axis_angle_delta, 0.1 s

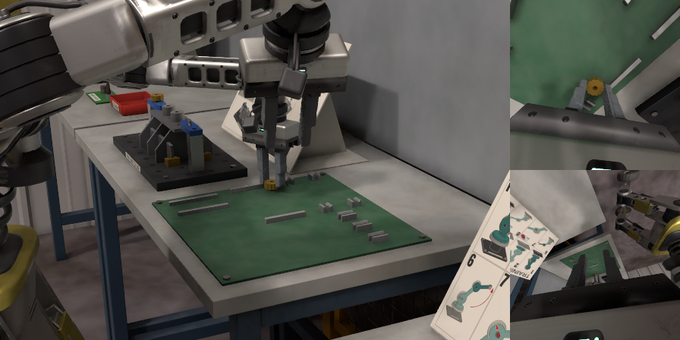R 399 -279 1128, -4 40 -92, -100 -8 1, 30. L 440 373 850, 0 0 -100, -70 71 0, 30. Base. Camera 294 -1198 1395, 7 95 -32, 100 -8 -4

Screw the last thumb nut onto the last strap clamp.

right position: 0.0 0.0 0.0
left position: -0.4 0.5 3.1; rotation: 0.00 -0.04 1.00 3.8; gripper: 0.0
base: 0.0 0.0 0.0
